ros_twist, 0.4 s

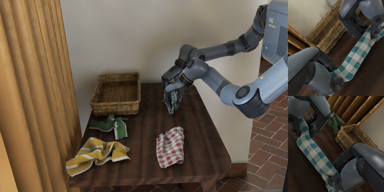R 494 -300 68, 1 0 -100, 94 33 1, 9, tips 18 32 124, 25 60 126, 6 53 123, -13 50 121. L 496 -163 65, 0 0 -100, -92 38 0, 1, tips 17 -36 123, 24 -56 125, 6 -53 124, -13 -49 121. Base. Camera 646 1064 648, -1 -92 -40, -100 3 -4

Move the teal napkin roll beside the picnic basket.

right_twist: {linear: {x: -0.041, y: -0.122, z: 0.001}, angular: {x: 0.00, y: 0.00, z: 0.00}}
right_gripper: {position: 0.000}
right_thumb: {thumb_x: 0.000, thumb_y: 0.000, thumb_z: 0.000}
right_index: {index_x: 0.000, index_y: 0.000, index_z: 0.000}
right_middle: {middle_x: 0.000, middle_y: 0.000, middle_z: 0.000}
right_ring: {ring_x: 0.000, ring_y: 0.000, ring_z: 0.000}
left_twist: {linear: {x: -0.041, y: -0.122, z: 0.001}, angular: {x: 0.00, y: -0.02, z: -0.02}}
left_gripper: {position: 0.000}
left_thumb: {thumb_x: 0.000, thumb_y: 0.000, thumb_z: 0.000}
left_index: {index_x: 0.000, index_y: 0.000, index_z: 0.000}
left_middle: {middle_x: 0.000, middle_y: 0.000, middle_z: 0.000}
left_ring: {ring_x: 0.000, ring_y: 0.000, ring_z: 0.000}
cmd_vel: {linear: {x: 0.000, y: 0.000}, angular: {z: 0.000}}
